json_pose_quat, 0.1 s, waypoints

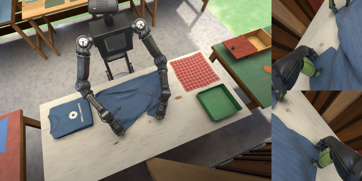R 647 -191 16, 0 1 -100, 92 38 1, 41, tips 15 18 125, 21 75 126, 4 75 125, -12 76 122, -28 77 109. L 643 137 16, 1 1 -100, -79 61 0, 42, tips 15 -19 125, 21 -76 125, 4 -75 125, -12 -76 122, -28 -78 109. Base. Camera 886 -105 1138, -42 12 -90, 36 93 -4
{"right": {"position": [0.647, -0.191, 0.016], "rotation": [0.001, -0.556, -0.831, -0.004], "gripper": 0.041, "thumb": [0.015, 0.018, 0.125], "index": [0.021, 0.075, 0.126], "middle": [0.004, 0.075, 0.125], "ring": [-0.012, 0.076, 0.122], "little": [-0.028, 0.077, 0.109]}, "left": {"position": [0.643, 0.137, 0.016], "rotation": [0.007, -0.440, 0.898, 0.001], "gripper": 0.042, "thumb": [0.015, -0.019, 0.125], "index": [0.021, -0.076, 0.125], "middle": [0.004, -0.075, 0.125], "ring": [-0.012, -0.076, 0.122], "little": [-0.028, -0.078, 0.109]}, "base": [0.000, 0.000, 0.000]}

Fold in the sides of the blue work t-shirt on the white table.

{"right": {"position": [0.646, -0.191, 0.012], "rotation": [0.002, -0.552, -0.834, -0.005], "gripper": 0.031, "thumb": [0.016, 0.024, 0.124], "index": [0.021, 0.068, 0.126], "middle": [0.004, 0.070, 0.125], "ring": [-0.012, 0.071, 0.122], "little": [-0.028, 0.071, 0.109]}, "left": {"position": [0.643, 0.138, 0.012], "rotation": [0.006, -0.439, 0.898, 0.001], "gripper": 0.031, "thumb": [0.015, -0.025, 0.124], "index": [0.021, -0.072, 0.125], "middle": [0.004, -0.071, 0.125], "ring": [-0.012, -0.070, 0.122], "little": [-0.028, -0.073, 0.109]}}
